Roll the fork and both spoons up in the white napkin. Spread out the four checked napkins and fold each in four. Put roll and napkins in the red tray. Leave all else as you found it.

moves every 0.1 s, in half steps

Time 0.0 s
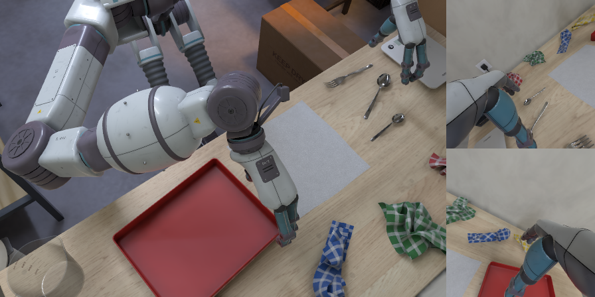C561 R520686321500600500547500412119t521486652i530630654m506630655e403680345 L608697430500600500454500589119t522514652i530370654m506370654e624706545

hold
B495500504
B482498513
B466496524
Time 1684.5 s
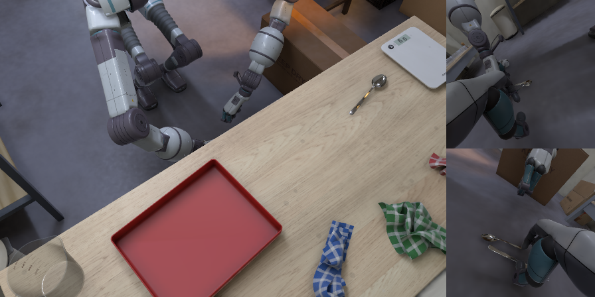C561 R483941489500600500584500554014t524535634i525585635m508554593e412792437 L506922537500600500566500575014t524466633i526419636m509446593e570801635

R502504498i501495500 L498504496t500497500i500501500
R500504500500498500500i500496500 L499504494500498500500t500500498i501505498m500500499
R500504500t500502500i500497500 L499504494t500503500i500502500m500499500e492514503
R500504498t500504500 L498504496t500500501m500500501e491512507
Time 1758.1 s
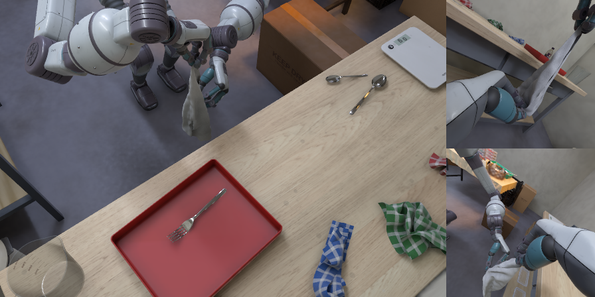C561 R476704434500600501579500562000t522554653i531564655m506558653e372714443 L474764444430541441436500576000t521452654i530435656m506438655e538767601

Lt500495499m500501499
Lt501483494i499513495m500505497
Lt503471488i499521491m501508495
Lt505462483i498526488m501511494
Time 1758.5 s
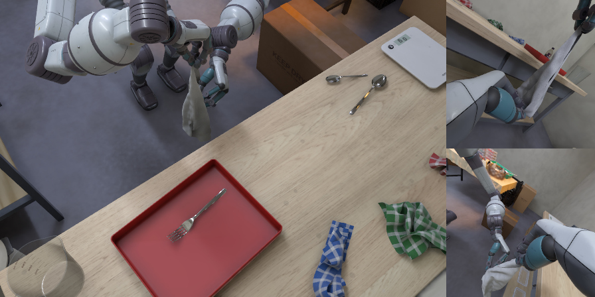C561 R476704434500600501579500562000t522554653i531564655m506558653e372714443 L474764444430541441436500576000t519452654i528438655m506442653e538767601

hold
hold
hold
hold
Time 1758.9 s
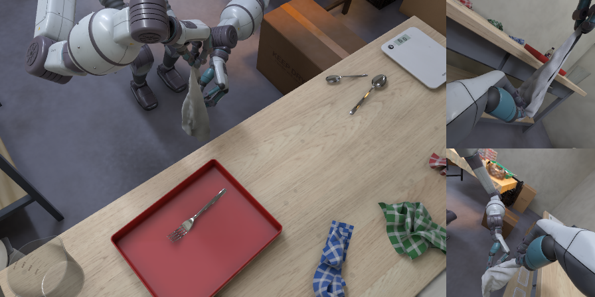C561 R476704434500600501579500562000t522554653i531564655m506558653e372714443 L474764444430541441436500576000t520449654i531437655m505444652e538767601

hold
hold
hold
hold
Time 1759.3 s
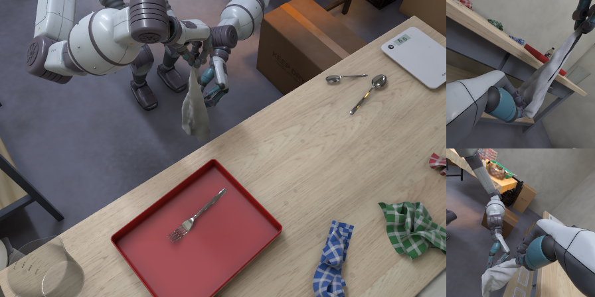C561 R476704434500600500579500562000t522554653i531564655m506558653e372714443 L474764444430541441436500576000t519448653i531438655m505444652e538767601

hold
Lm502507496
hold
hold
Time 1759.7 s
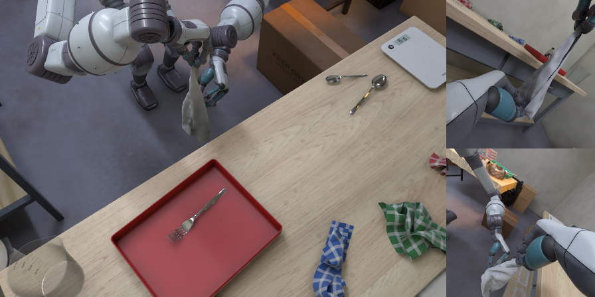C561 R476704434500600500579500562000t522554653i531564655m506558653e372714443 L474764444430541441436500576000t519446653i532437655m505442653e538767601

hold
hold
L507494507
L515490513
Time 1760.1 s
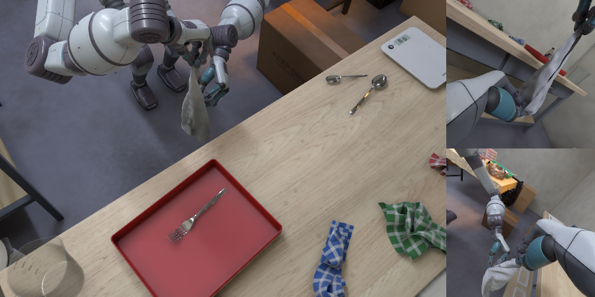C561 R476704434500600501579500562000t522554653i531564655m506558653e372714443 L475764445430541441435500576000t519446653i532437655m505441653e539766602

L522486522
L526486527
L530482527e533474529
L530482527
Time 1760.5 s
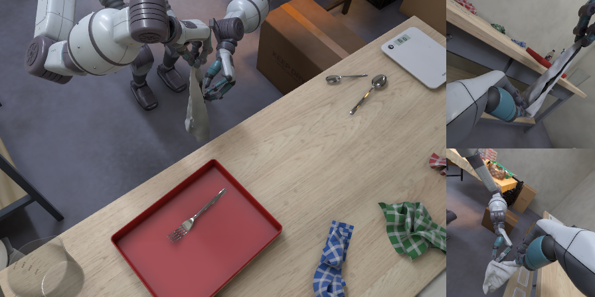C561 R476704434500600501579500562000t522554653i531564655m506558653e372714442 L480760451430541441435500576000t519446653i532437655m505441653e543763607

L524486522
L519490516
L509492509
hold
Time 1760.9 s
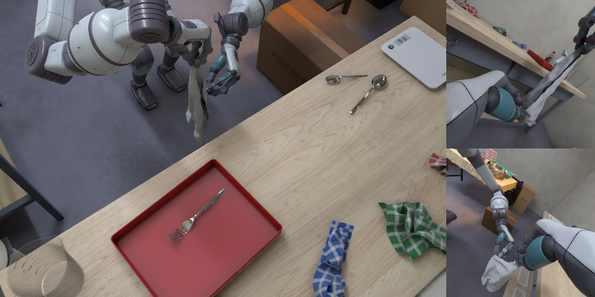C561 R476704434500600501579500562000t522554653i531564655m506558653e372714442 L483758454430541441436500576000t519446653i532437655m505441653e547760611

hold
hold
hold
hold
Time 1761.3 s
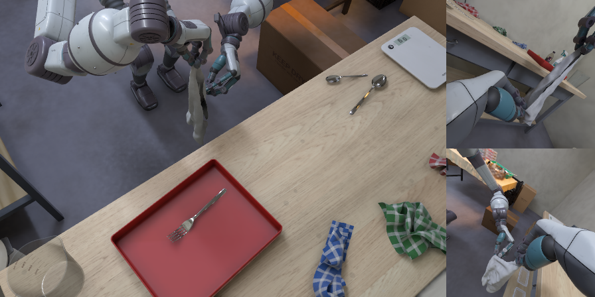C561 R476704434500600501579500562000t522554653i531564655m506558653e372714442 L483758454430541441436500576000t519446653i532437655m505441653e547760611

hold
hold
hold
hold
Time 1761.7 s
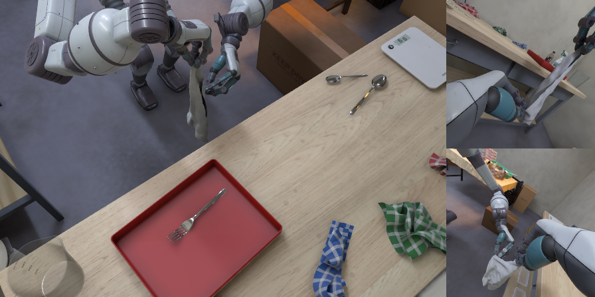C561 R476704434500600501579500562000t522554653i531564655m506558653e372714442 L483758454430541441436500576000t519446653i532437655m505441653e547760611

hold
hold
hold
hold
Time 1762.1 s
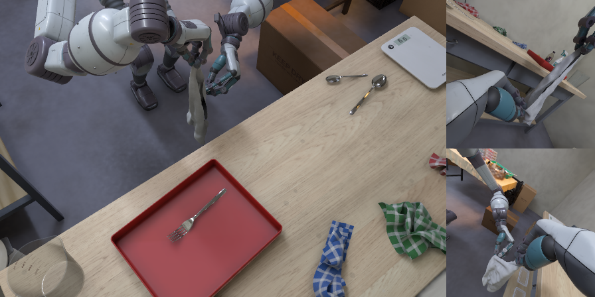C561 R476704434500600501579500562000t522554653i531564655m506558653e372714442 L483758454430541441436500576000t519446653i532437655m505441653e547760611

hold
hold
hold
hold
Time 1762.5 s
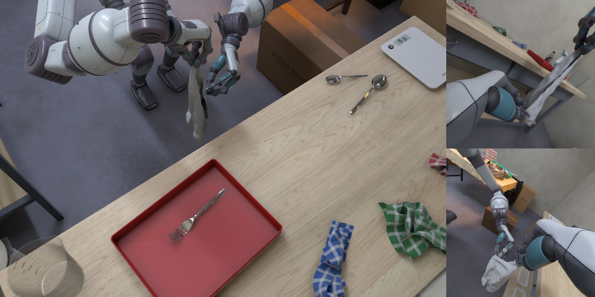C561 R476704434500600501579500562000t522554653i531564655m506558653e372714442 L483758454430541441436500576000t519446653i532437655m505441653e547760611

hold
hold
hold
hold
hold
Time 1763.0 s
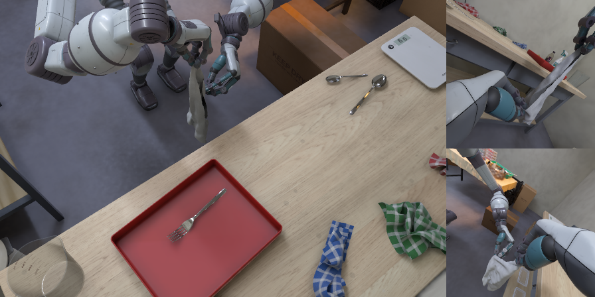C561 R476704434500600501579500562000t522554653i531564655m506558653e372714442 L483758454430541441436500576000t519446653i532437655m505441653e547760611

hold
hold
hold
hold
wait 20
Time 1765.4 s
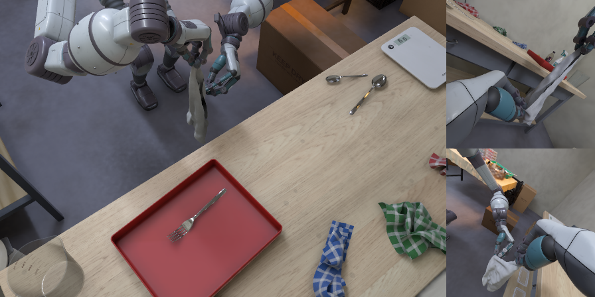C561 R476704434500600501579500562000t522554653i531564655m506558653e372714442 L483758454430541441436500576000t519446653i532437655m505441653e547760611

R500500500500508500500 L515492507502502496500
R500498498502516498500 L531480517503504492500
R498496498504522496500 L546468524503504490500
R498496496506526497500 L554466529503504486500
